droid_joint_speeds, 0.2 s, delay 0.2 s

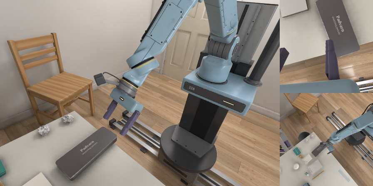R joints 4 45 -12 106 -33 -19 -137, 679 -124 150, 66 -8 -75, -12 -99 0, 72. Torso joints 522. Camera 906 155 467, -68 -50 -54, -64 77 8

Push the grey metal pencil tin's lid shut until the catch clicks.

done
